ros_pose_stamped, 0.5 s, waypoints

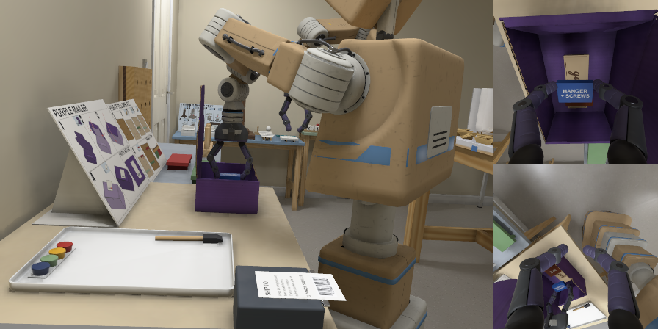R 370 -237 210, 0 0 -100, -100 -5 0, 23, tips 0 -20 146, 0 19 146. L 408 41 87, -1 1 -100, 77 64 -1, 54, tips 0 35 146, 0 -36 146. Base. Camera -311 954 346, 58 -79 -19, -80 -60 6
right_pose: {position: {x: 0.3700, y: -0.2372, z: 0.2100}, orientation: {x: -0.725, y: 0.688, z: 0.002, w: 0.002}}
right_gripper: {position: 0.0231}
right_thumb: {thumb_x: 0.0000, thumb_y: -0.0202, thumb_z: 0.1463}
right_index: {index_x: 0.0000, index_y: 0.0195, index_z: 0.1462}
left_pose: {position: {x: 0.4076, y: 0.0414, z: 0.0865}, orientation: {x: -0.424, y: -0.906, z: 0.000, w: 0.007}}
left_gripper: {position: 0.0541}
left_thumb: {thumb_x: 0.0000, thumb_y: 0.0348, thumb_z: 0.1457}
left_index: {index_x: 0.0000, index_y: -0.0360, index_z: 0.1461}
base: {forward: 0.0000, left: 0.0000, turn_left: 0.000}

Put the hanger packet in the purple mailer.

right_pose: {position: {x: 0.3699, y: -0.2363, z: 0.2102}, orientation: {x: -0.726, y: 0.688, z: 0.002, w: 0.001}}
right_gripper: {position: 0.0233}
right_index: {index_x: 0.0000, index_y: 0.0198, index_z: 0.1463}
left_pose: {position: {x: 0.4123, y: 0.0397, z: 0.0333}, orientation: {x: -0.424, y: -0.906, z: -0.001, w: 0.000}}
left_gripper: {position: 0.0413}
left_thumb: {thumb_x: 0.0000, thumb_y: 0.0358, thumb_z: 0.1457}
left_index: {index_x: 0.0000, index_y: -0.0370, index_z: 0.1462}
base: {forward: 0.0002, left: 0.0000, turn_left: 0.000}
